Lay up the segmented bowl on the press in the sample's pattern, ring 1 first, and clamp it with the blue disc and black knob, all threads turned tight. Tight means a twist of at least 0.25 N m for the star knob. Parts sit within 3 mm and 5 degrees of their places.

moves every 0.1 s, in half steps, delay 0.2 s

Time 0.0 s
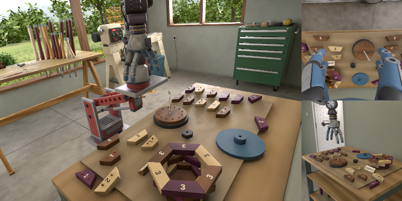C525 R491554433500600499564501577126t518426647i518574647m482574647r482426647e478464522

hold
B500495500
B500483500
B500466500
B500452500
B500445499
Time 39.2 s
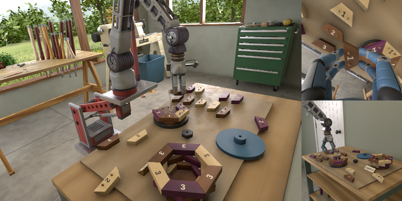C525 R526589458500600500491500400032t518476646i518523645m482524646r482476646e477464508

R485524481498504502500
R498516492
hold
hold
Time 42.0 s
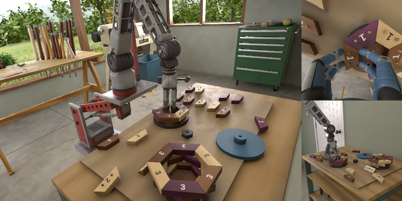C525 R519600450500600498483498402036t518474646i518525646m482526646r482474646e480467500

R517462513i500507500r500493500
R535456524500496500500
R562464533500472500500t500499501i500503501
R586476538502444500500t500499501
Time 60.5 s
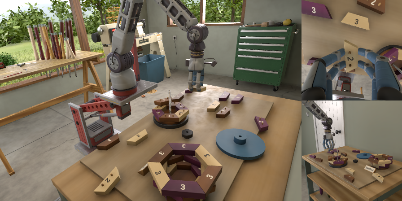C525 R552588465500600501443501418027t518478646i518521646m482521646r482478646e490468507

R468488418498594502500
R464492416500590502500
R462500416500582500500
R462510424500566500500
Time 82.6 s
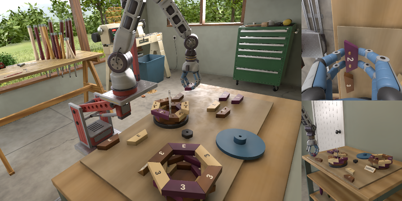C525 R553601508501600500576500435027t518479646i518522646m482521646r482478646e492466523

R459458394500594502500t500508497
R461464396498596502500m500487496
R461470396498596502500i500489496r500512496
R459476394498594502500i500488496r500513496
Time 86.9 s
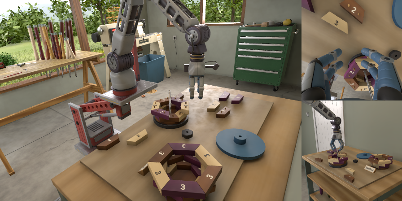C525 R552588445500600500500500400047t518468646i518532646m482532646r482469646e496474497

R591530476500418498500
R583540478500430498500
R569546481500446498500
R543544488500470498500
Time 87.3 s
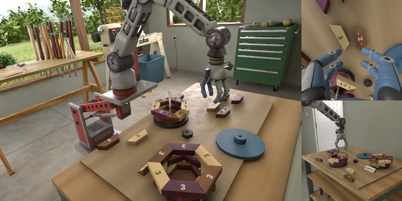C525 R571593441499600500556500417047t518468646i518532646m482532646r482469646e509485490

R518534495
R504518500
R502508500
R500500500
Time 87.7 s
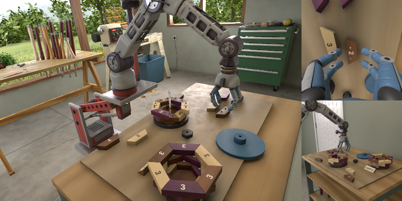C525 R579601439500600500570500429047t518468646i518532646m482532646r482469646e514491487

hold
hold
hold
R500516500t500501500i500499500m500498500r500501500
R500530500t500504500i500495500m500495500r500505500
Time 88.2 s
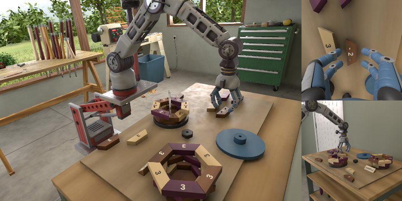C525 R579601439500600500570500429047t518468646i518532646m482532646r482469646e514491487

R500538500t500508500i500492500m500492500r500508500
R498530500t500509500i500494500m500495500r500505500
R498520500t500504500i500496500m500495500r500504500
Rt500503500i500496500m500496500r500504500
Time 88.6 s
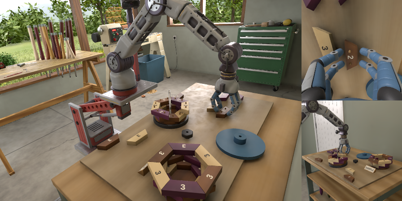C525 R579608439500600500570500429034t518476646i518526646m482526646r482475646e516494486

R500500500t500502500i500495499m500495499r500505499
Rt500507498i500488497m500489497r500511497
Rt500512496i500482494m500483494r500517494
R500498500
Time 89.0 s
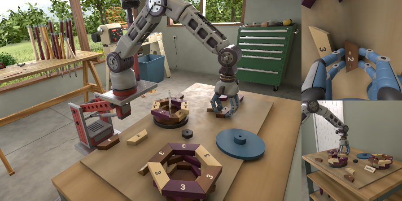C525 R579608439500600500570500429028t518478646i518523646m482522646r482478646e516494486

R498482500500498500500
R494464496500492500500i500485495r500515495
R477452485500470500500m500485495
R457452474500444500500
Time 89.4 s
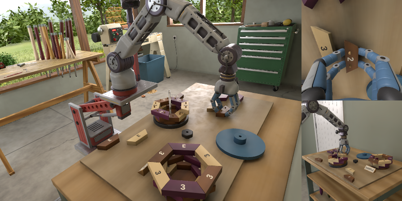C525 R578605438500600500572500430027t518479646i518522646m482521646r482478646e515492487

R445454469502422500500
R443462467502412500500
R443472467500408500500t500510496i500486495m500486495r500514495
R445474469500406500500
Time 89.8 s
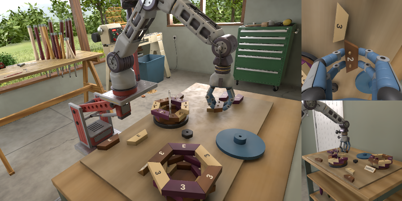C525 R568596433500600500596500473027t518479646i518522646m482521646r482478646e507486486

R449478472500406500500
R449478472500406500500i500485495m500485495
R449482472500406500500
R449482474500406500500
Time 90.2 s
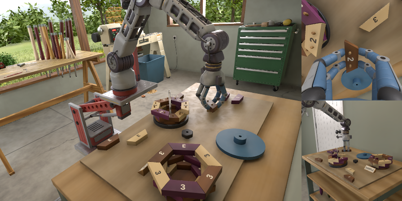C525 R557591426500600500592500539027t518479646i518522646m482521646r482479645e500482485

R447484475500406500500
R445484477500406500500
R441486477500406500500
R437488479500408500500
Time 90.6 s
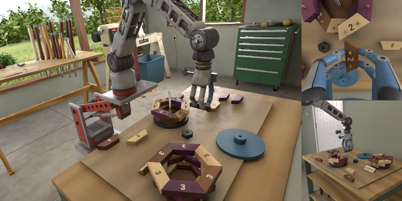C525 R546587421500600500548500588027t518479646i518522646m482521646r482479645e493479485

R435492481500412500500
R432498489500420500500
R436512497500434502500
R446520507500450502500
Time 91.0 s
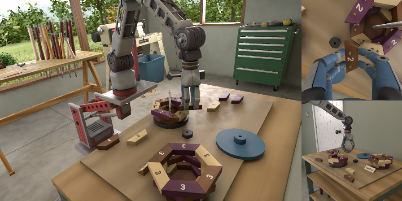C525 R532586418500600500488500599027t518479646i518522646m482521646r482479645e486476485

R465526512500472500500
R481522511500490500500
R496514508
hold
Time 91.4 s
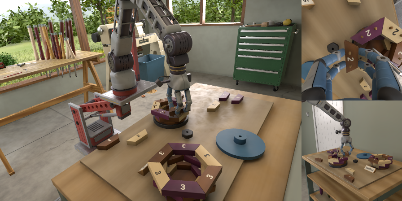C525 R524591419500600500465500594027t518479646i518522646m482521646r482479645e483475485

R500500500
Rt500511496i500484494r500515495
hold
hold
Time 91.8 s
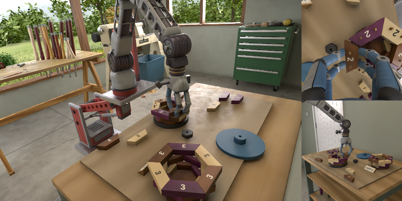C525 R524591420500600500465500594027t518479646i518522646m482521646r482479645e483475485

R498508508502498500500
R495514514
R495518512
R498516506
R500514500
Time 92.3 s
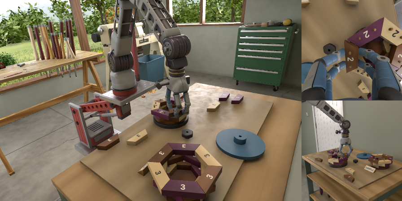C525 R523593421500600501464499593027t518479646i518522646m482521646r482479645e483475485

R500512500
R500508500
R500504500
hold
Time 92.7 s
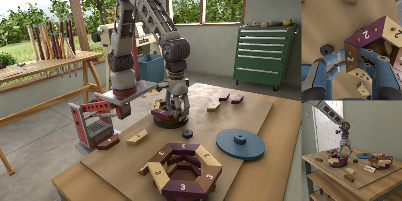C525 R523596422500600501464499593027t518479646i518522646m482521646r482479645e484476484

hold
Rt500505499i500492498m500492498r500508498
R500500500t500499500i500499500m500499500r500501500
Ri500501500m500501500r500499500
hold
Rt500499500m500501500r500499500
R500498500i500501500r500499500
R500486498t500495500i500505500m500505500r500495500
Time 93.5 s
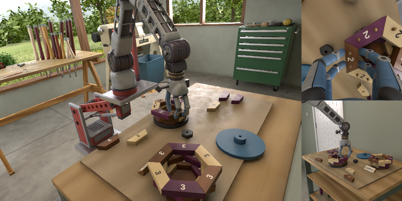C525 R523596422500600501464499593031t518477646i518524646m482524646r482477646e484476484

R504470498500502498500t500492500i500509500m500508500r500492500
R520456497500512498500i500507500
R542450502500528500500t500496501r500496501
R569458521500550502500r500498501
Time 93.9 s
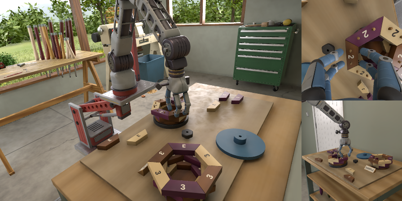C525 R525590421501600501467500594045t518470646i518531646m482530646r482470646e483474486

R588470546500568502500
R595486563500582502500
R589496568500588500500
R583504568500592500500
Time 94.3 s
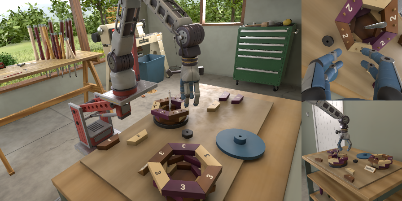C525 R541584429500600500511500599048t518468647i518532646m482532646r482468647e489474491

R577506568500594500500
R573510568500594500500
R569510569500592500500
R569514569500592500500
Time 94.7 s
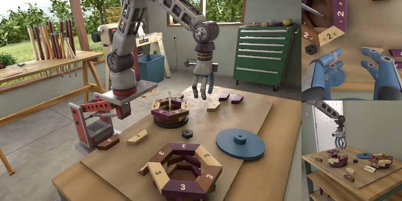C525 R558585443500600500570500571048t518468647i518532646m482532646r482468647e496475496

R569516569500594500500
R571518571500594500500
R572518576500592500500
R576526582500592500500
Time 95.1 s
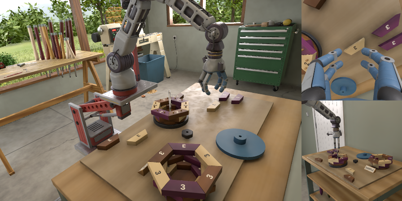C525 R573588458500600500599500513048t518468647i518532646m482532646r482468647e504477501

R578530586500590500500
R574538580500574500500
R563540567500556498500
R540540544500532498500
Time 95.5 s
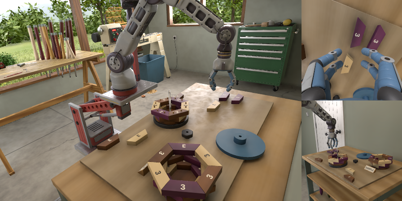C525 R589594475499600500589500454048t518468647i518532646m482532646r482468647e515483507

R519532521
R506520504
hold
hold
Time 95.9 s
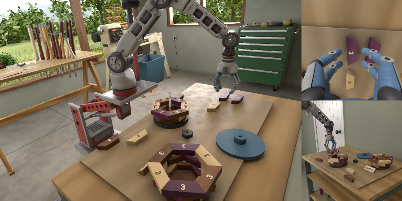C525 R594601481500600500581500442048t518468647i518532646m482532646r482468647e521487508

hold
R500500500
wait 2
R500516500500502500500t500504500i500497500m500497500r500504500
R500534502500502502500t500505500i500494500m500493500r500507500
R500542502t500505500i500490500m500490500r500505500
R502534500t500505500i500496500m500495500r500505500
